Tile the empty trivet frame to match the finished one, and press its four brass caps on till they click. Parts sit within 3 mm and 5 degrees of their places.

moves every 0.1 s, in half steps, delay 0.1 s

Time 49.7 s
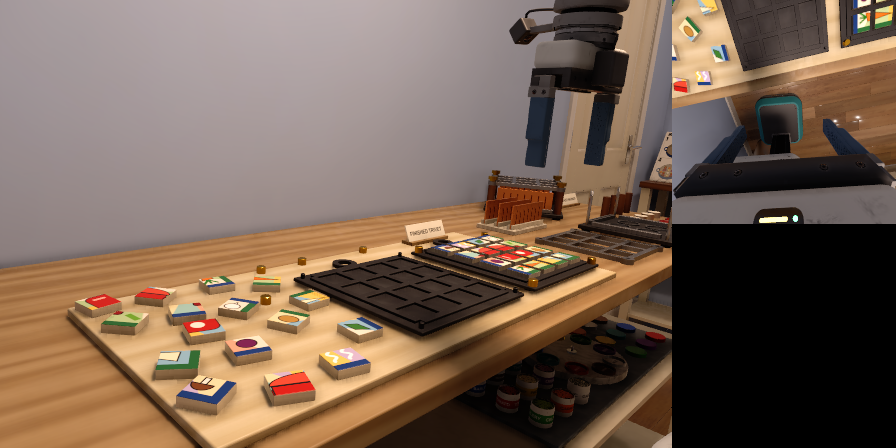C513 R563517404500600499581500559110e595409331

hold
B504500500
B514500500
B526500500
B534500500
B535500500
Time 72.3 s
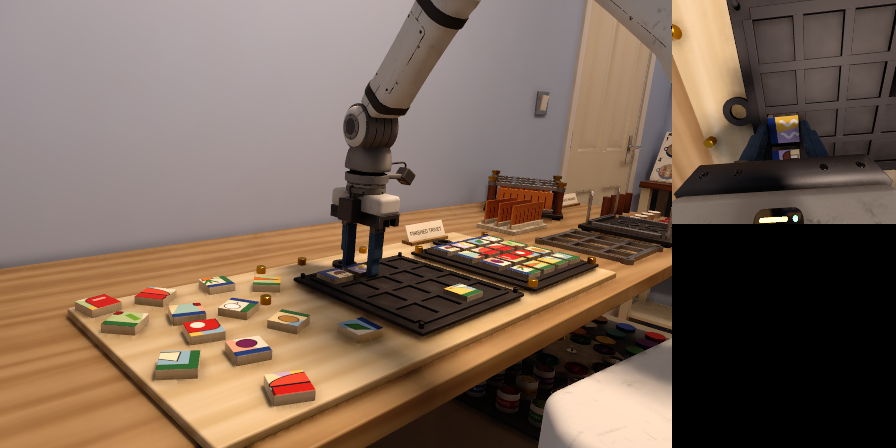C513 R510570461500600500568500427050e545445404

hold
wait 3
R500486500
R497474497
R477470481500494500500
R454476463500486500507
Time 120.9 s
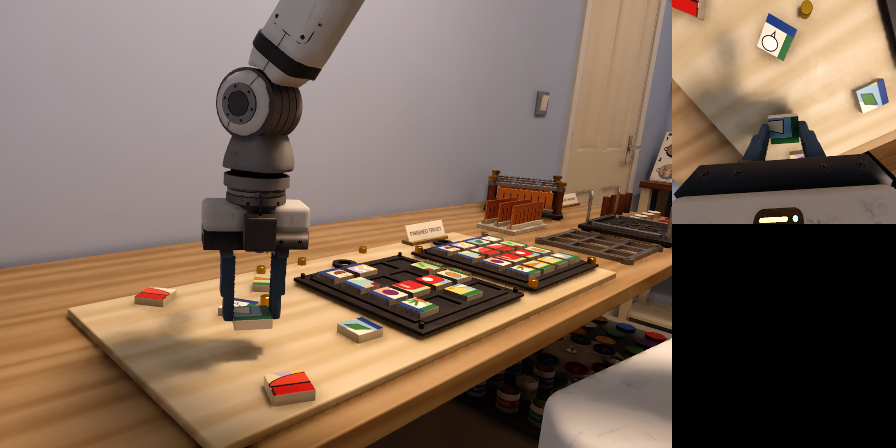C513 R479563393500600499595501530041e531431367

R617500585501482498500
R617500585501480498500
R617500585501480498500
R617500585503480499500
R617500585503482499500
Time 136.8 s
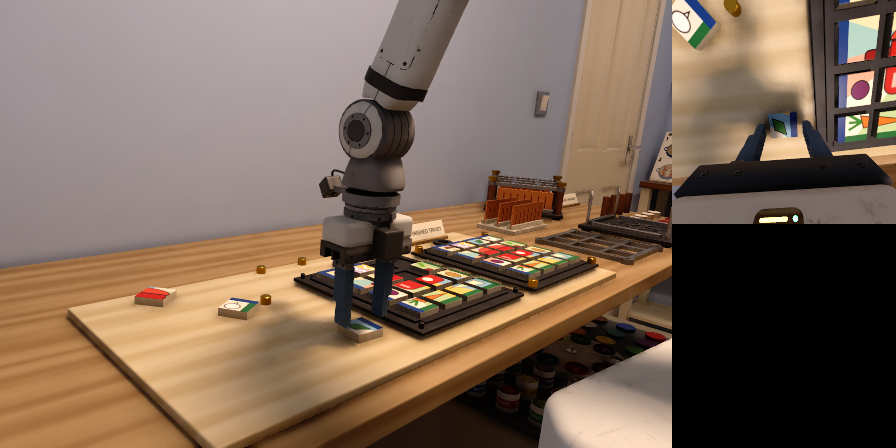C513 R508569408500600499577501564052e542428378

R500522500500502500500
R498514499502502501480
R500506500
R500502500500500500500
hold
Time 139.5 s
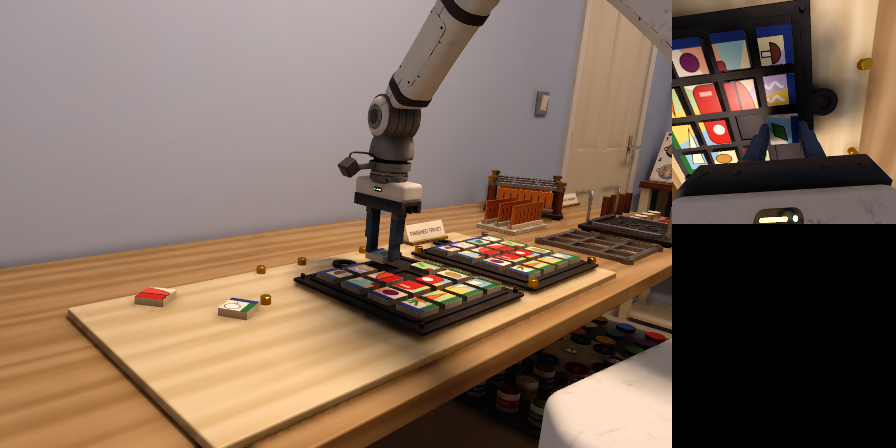C513 R520566470500600500432500574041e551445407

R500518500
R500516500500500500500
R500512500
R501506498500500500510
R501502498500500500504
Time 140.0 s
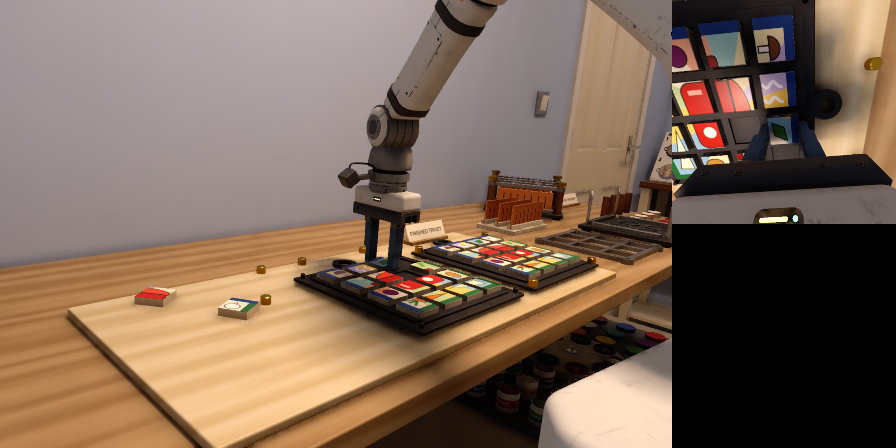C513 R520570470500600500432500573041e551447409

hold
R500500500
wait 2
R500486500
R497474497500502500500
R475468487502508501500
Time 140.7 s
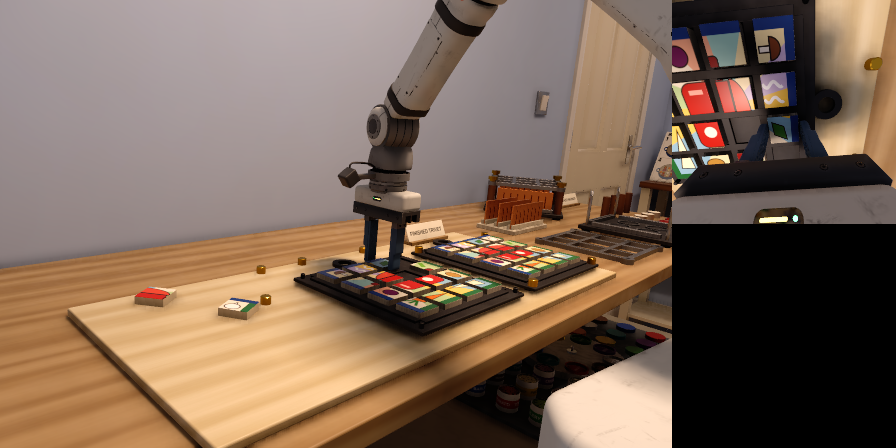C513 R520569470500600500432500573045e551447409

R448474472500516500507
R413482453500526500500
R388490440499534502500
R373496433499538502500
R371498432499540502500
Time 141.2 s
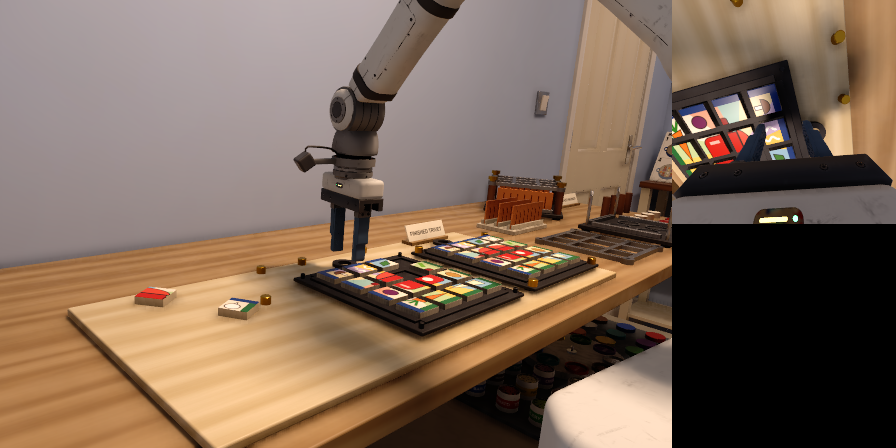C513 R501564460500600500448500585052e544445402

R373500433500540500500
R374498431500540500500
R374500431499540502500
R373500433499540502500
R375500433497540501500
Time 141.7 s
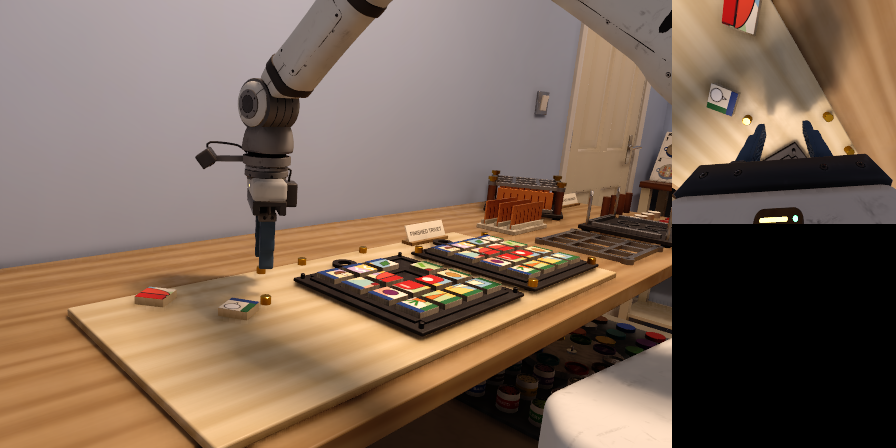C513 R469564444500600501480499598052e527450393

R377500434497538501500
R386510439499536502500
R402522447499532502500
R429528461499522502500
R455524476499514502500
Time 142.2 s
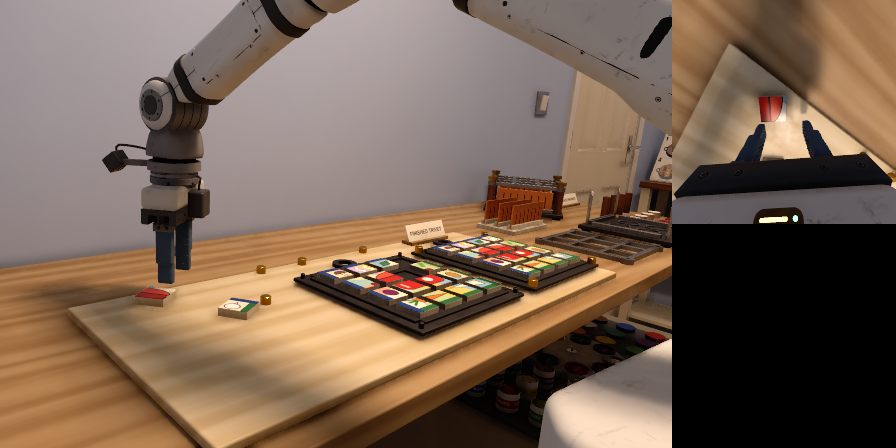C513 R441567429501600500510500599052e512462386

R481512489
R492504497
hold
R502500501500500500500
hold
hold
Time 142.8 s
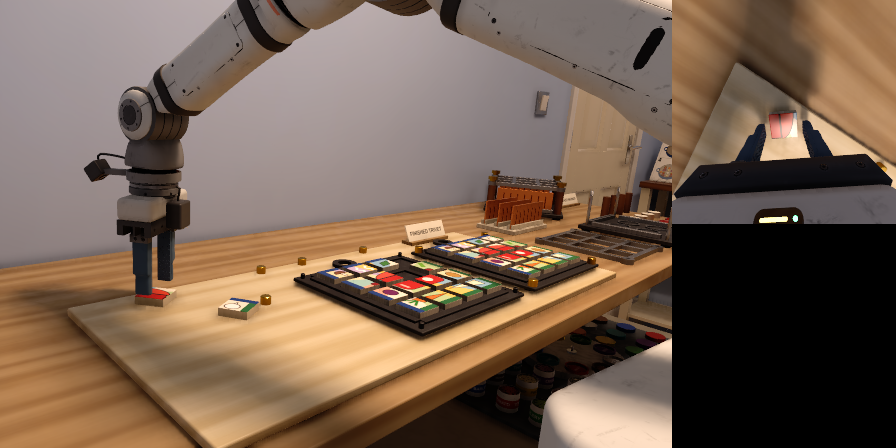C513 R437569427500600500514500599052e508467385

R500498500
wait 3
R500510500
R500520500
R500522500
R500514500500500500480
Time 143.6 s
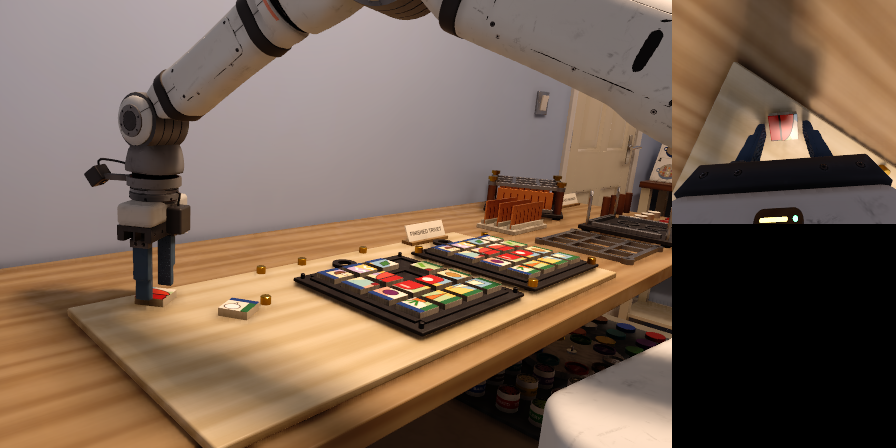C513 R437572427500600500514500599052e508468385

R501506498
hold
hold
R500500500
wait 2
R500484500
R504468501
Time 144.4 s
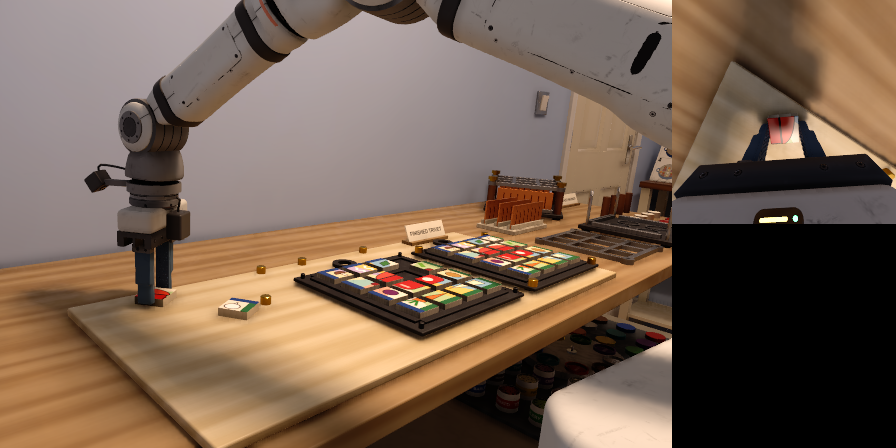C513 R437573427500600500514500599041e507469385

R525456509500494500500
R551460518500486500500
R584468531500476500500
R607480539500470500500
R622490546501466498500
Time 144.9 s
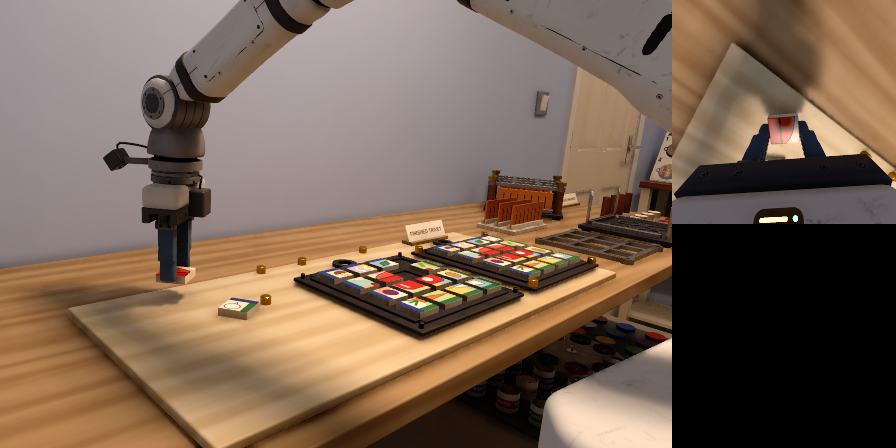C513 R446565430500600500505500600041e514459386

R623496547501466498500
R624500545501466498500
R622500544500466500500
R622500544501466498500
R622500544501466498500
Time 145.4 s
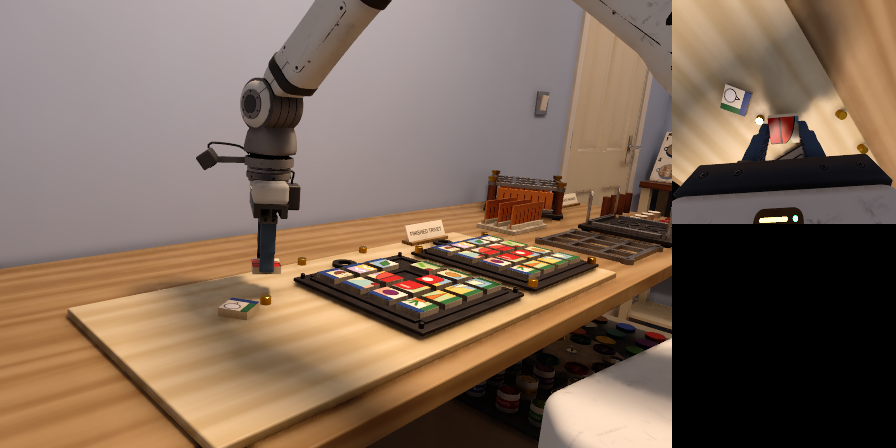C513 R476563441500600500476500597041e530446392

R624500545501466498500
R624498545500466500500
R622498546501464498500
R620500546503466499500
R611506541503468499500
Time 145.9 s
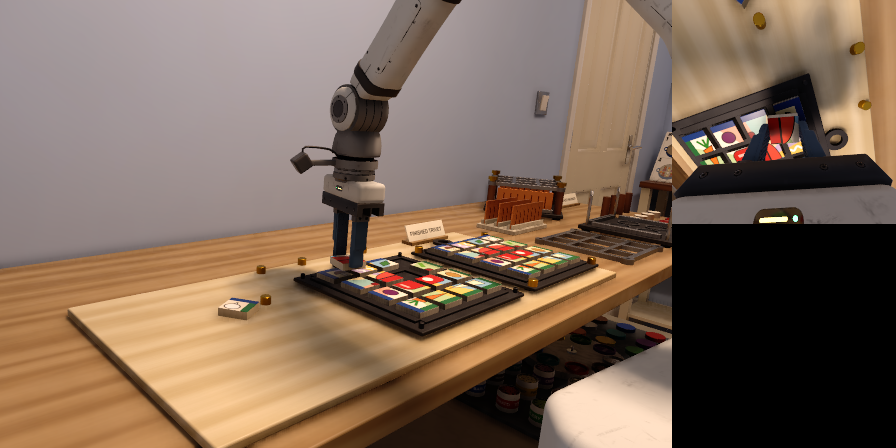C513 R507563452499600500449500586041e545439398

R596508533500474500500
R569508526501480498500
R543510517501488498500
R519514507501494498500
R506518502
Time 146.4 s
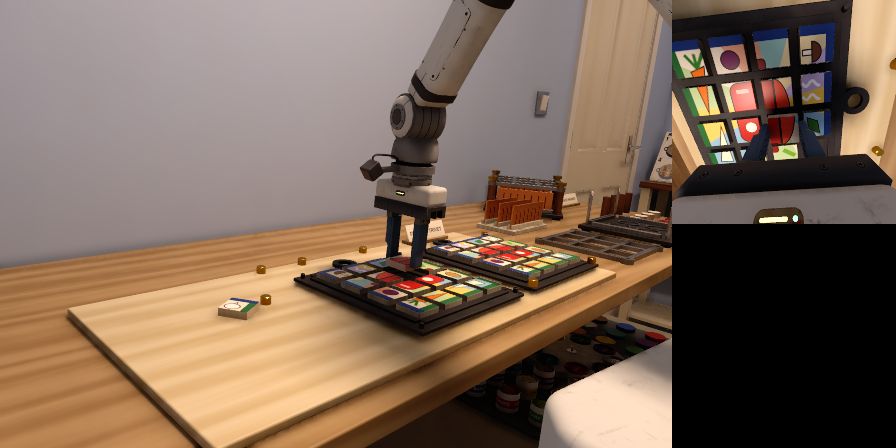C513 R528565460500600500432500573041e556438402

R500518500
R500516500
R500512500
R500508500500500500510
R500502500500500500504
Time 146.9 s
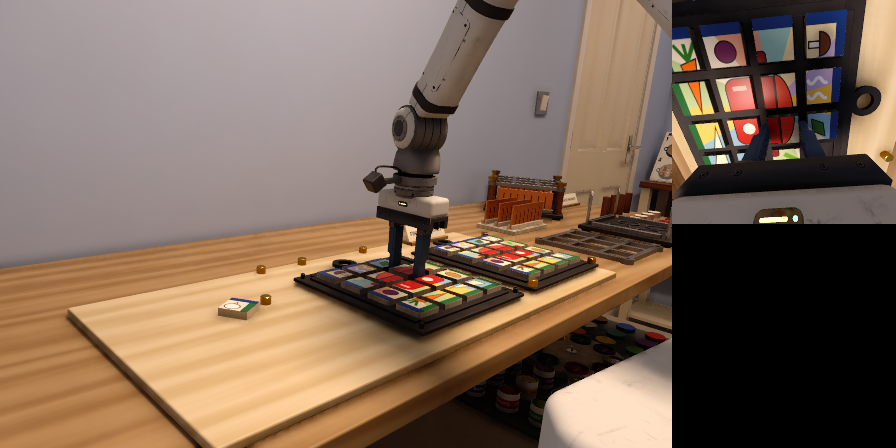C513 R529569460500600500432500573041e555440405

hold
hold
hold
hold
R500486500
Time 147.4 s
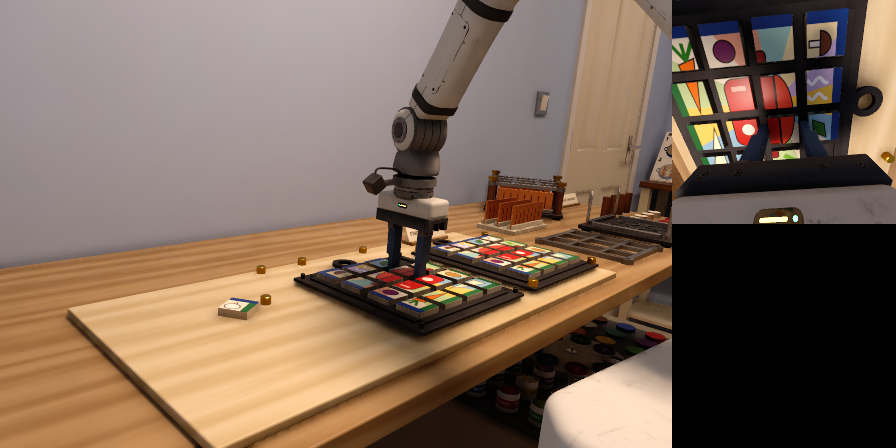C513 R529570460500600500432500573045e555440405

R497476497500502500500
R478470484500510500500
R454476467499520502507
R422482450499534502500
R401490436500546500500
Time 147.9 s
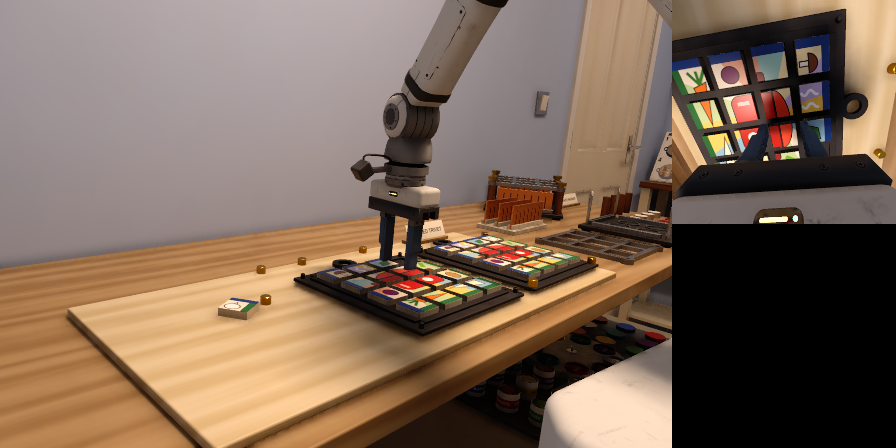C513 R523565456500600500439500579045e554437401

R390496426500552500500
R388498425499552502500
R390498426499554502500
R388500425499554502500
R388502425497554501500
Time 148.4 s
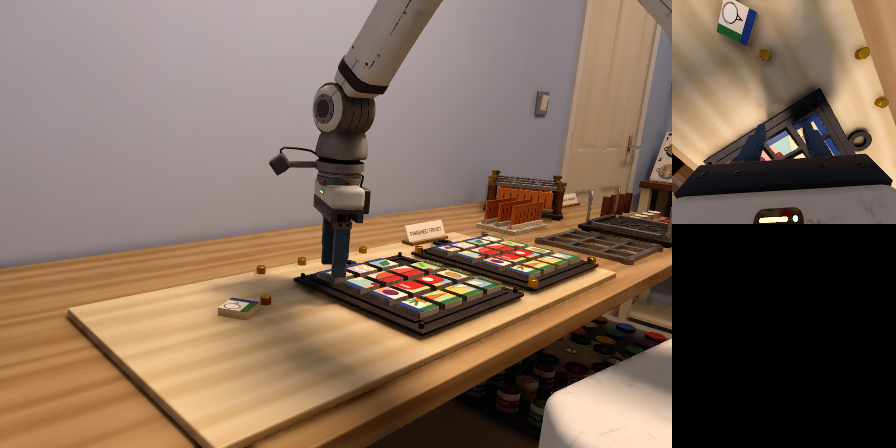C513 R496563438500600501479499598052e541437391

R390502426497552501500
R400510434499548502500
R413522440499540502500
R438526459499530502500
R462522476500520500500
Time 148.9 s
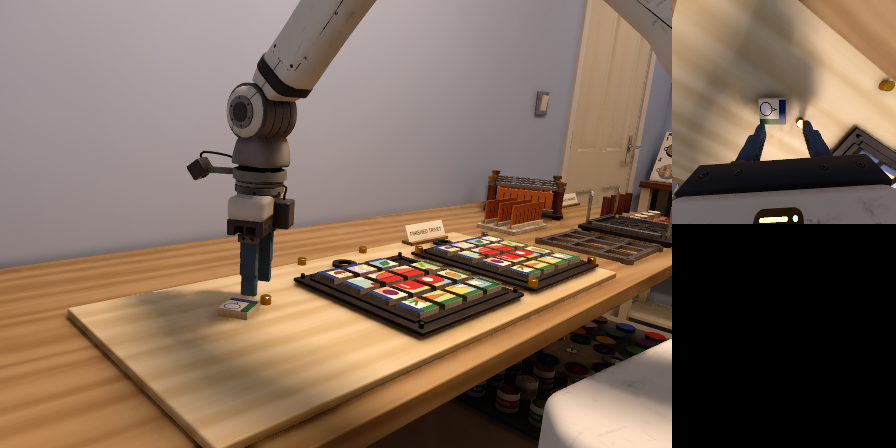C513 R471567422500600500519500598052e527442383

R482512490
hold
R500500500499500502500
R502498501
hold
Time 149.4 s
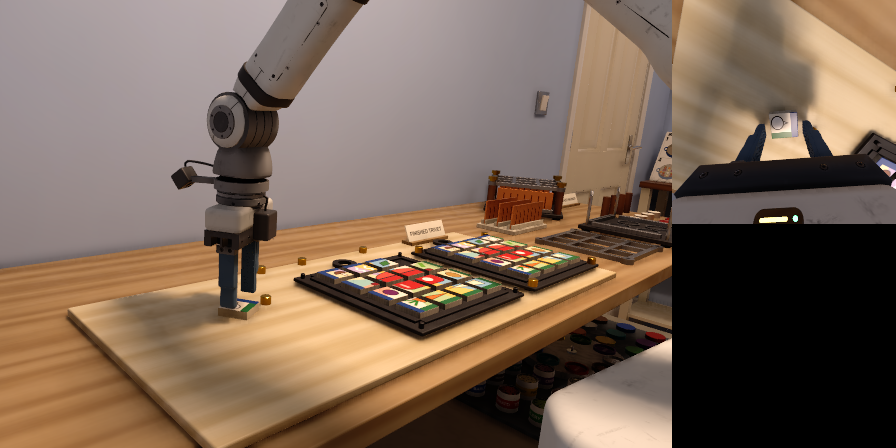C513 R467569420500600500525500597052e523445382

hold
hold
R500510500
R497520501
R497522501
R500514500500500500480
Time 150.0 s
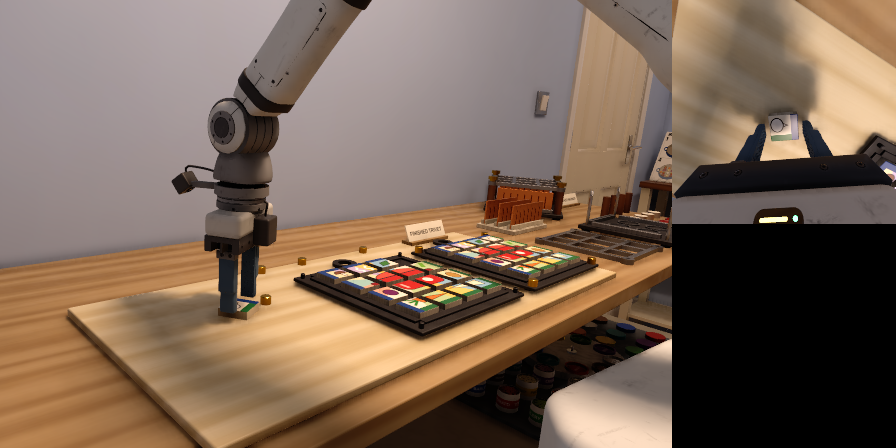C513 R467571420500600500525500597052e522446382

R503506499
hold
hold
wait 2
R500484500
R503468503
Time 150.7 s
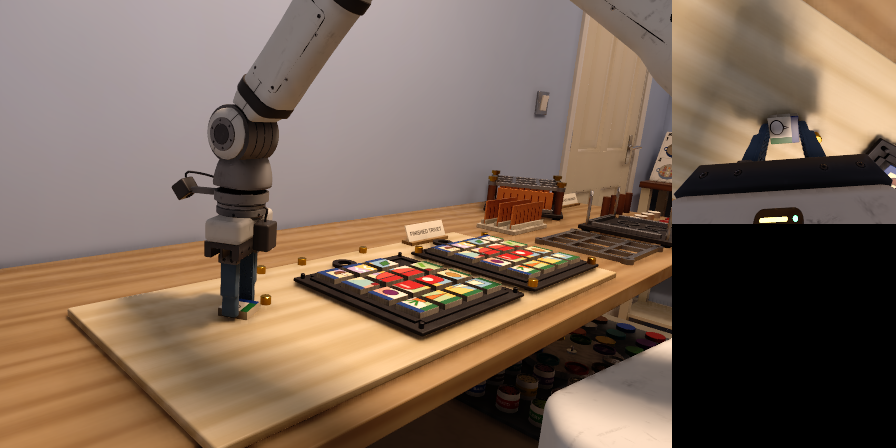C513 R467573420500600500525500597041e521447383

R519458517500492500500
R540460537500482500500
R565470563500470500500
R584482582501462498500
R596492590501456498500
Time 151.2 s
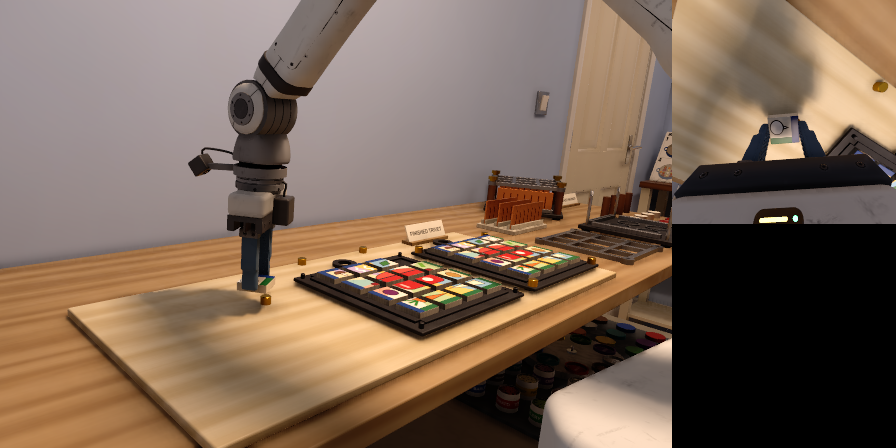C513 R474564427499600500514500599041e528442384

R597496593501456498500
R595498592501456498500
R595500592501454498500
R595500592500454500500
R597500593502456501500
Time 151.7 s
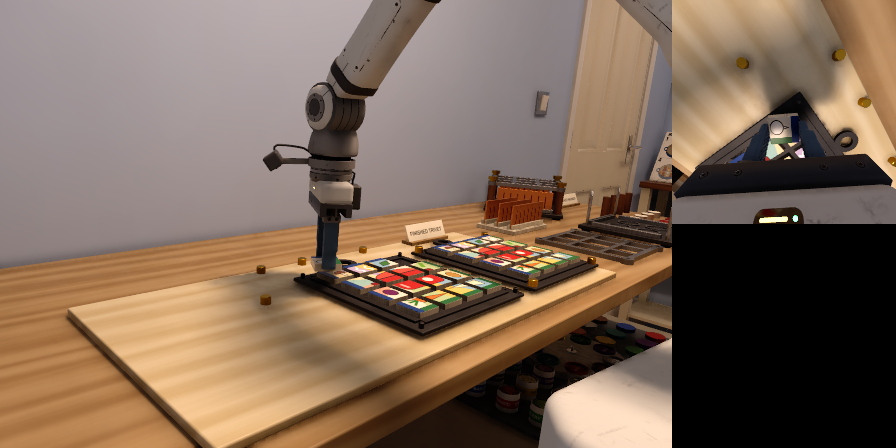C513 R498563449500600500476500597041e541441396

R597498593503456499500
R594500590503456499500
R586504583501458498500
R575508570501464498500
R554510553501474498500
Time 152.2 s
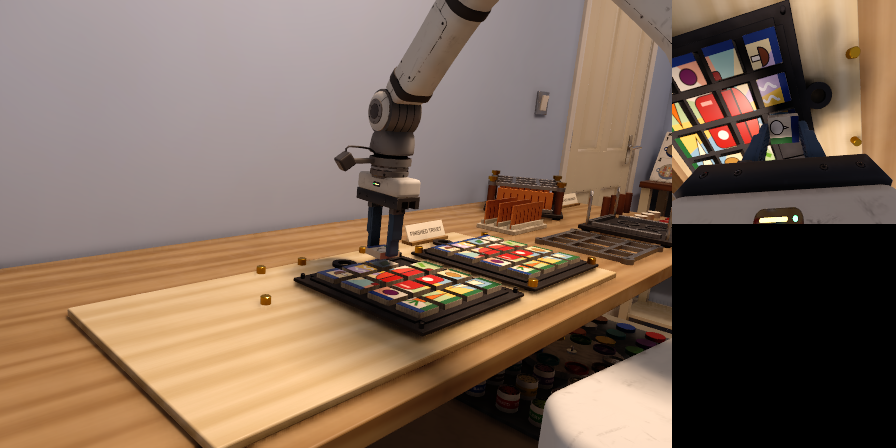C513 R522564472500600500442500581041e553444408

R533510533502484501500
R516514514
R505518504500498500500
R500518500
R498516499
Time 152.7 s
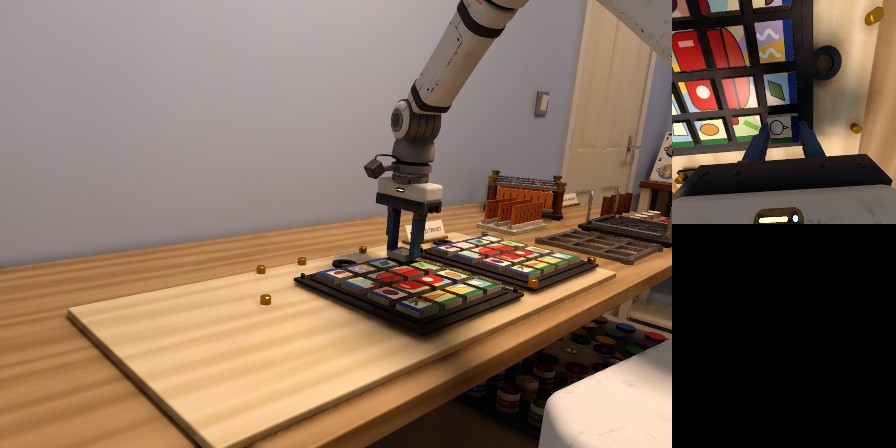C513 R530567479500600500432500573041e557448413

R500510500
R500506500500500500510
R500502500500500500504
hold
hold
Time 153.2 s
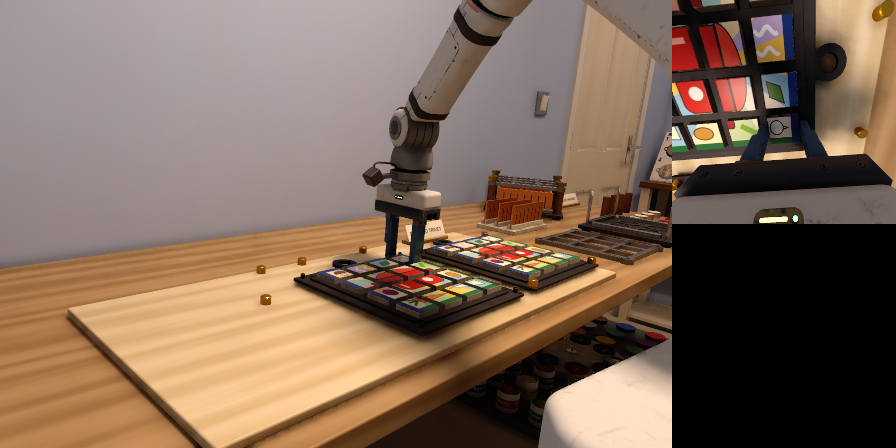C513 R530570479500600500431500573045e556450414

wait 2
R500488500
R496474499
R473468493502504501500
R444474485502510501500
R407484476500516500500
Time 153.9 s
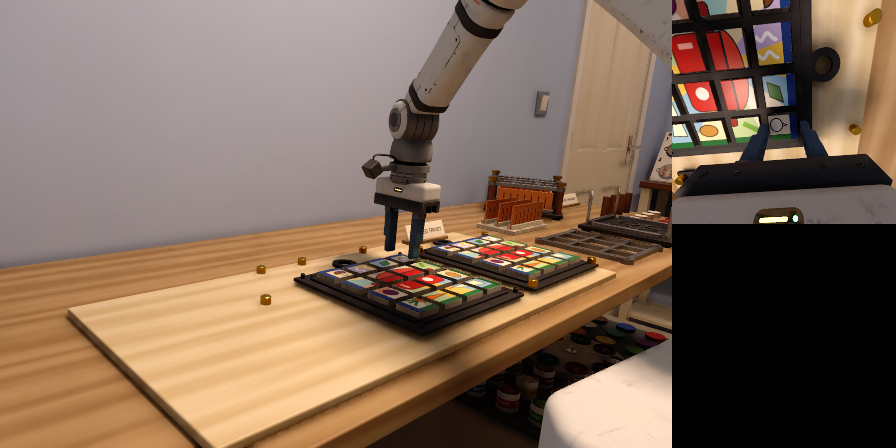C513 R528566479500600500432500573045e556448412

R381490469498522499483
R366496466500524500500
R362498465500526500500
R364500464499526502500
R368502465499524502500
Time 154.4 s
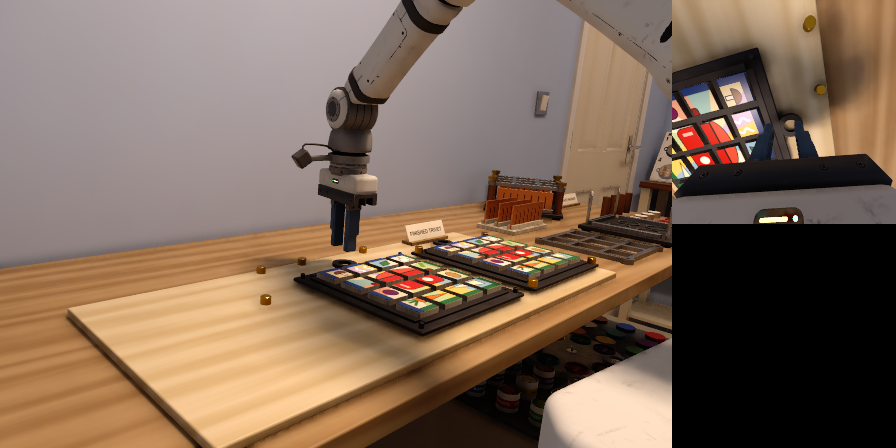C513 R499564472500600500447500584028e541452407

R378512468499522502500
R393522473500520500500
R424528480500514500500
R451522487499508502500
R479512493499504502500
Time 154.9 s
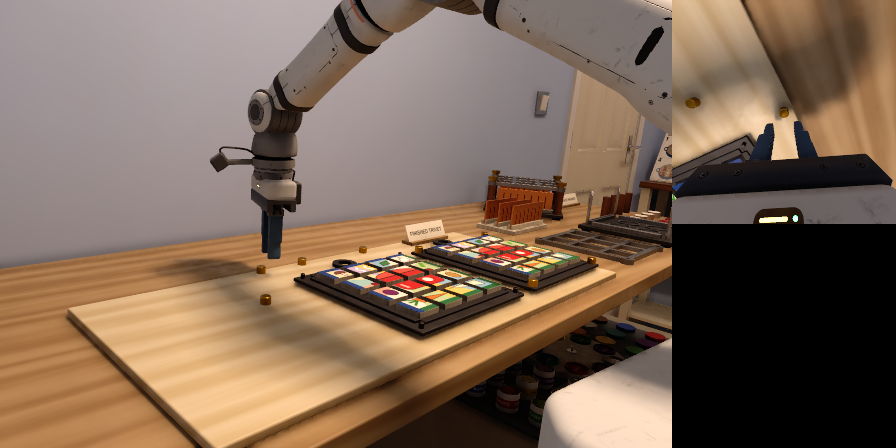C513 R471567465501600500463500593028e526464404

hold
hold
hold
hold
hold
R501510503
